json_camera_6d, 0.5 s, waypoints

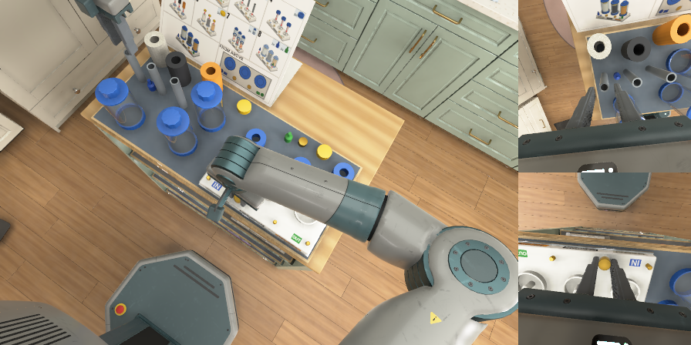R -50 61 736, -6 30 95, -80 -58 14, 25. L -337 -322 740, -5 31 95, 83 54 -13, 40. Base. Camera 785, 5 -30 -95
{"right": {"position": [-0.050, 0.061, 0.736], "rotation": [-0.593, 0.756, -0.277, -0.803, -0.580, 0.136], "gripper": 0.025}, "left": {"position": [-0.337, -0.322, 0.740], "rotation": [0.552, -0.784, 0.284, 0.832, 0.539, -0.128], "gripper": 0.040}, "base": [0.000, 0.000, 0.000]}

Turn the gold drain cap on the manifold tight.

{"right": {"position": [-0.049, 0.061, 0.737], "rotation": [-0.975, -0.221, 0.011, 0.214, -0.928, 0.306], "gripper": 0.000}, "left": {"position": [-0.337, -0.322, 0.740], "rotation": [0.551, -0.785, 0.283, 0.833, 0.537, -0.131], "gripper": 0.040}, "base": [0.000, 0.000, 0.000]}
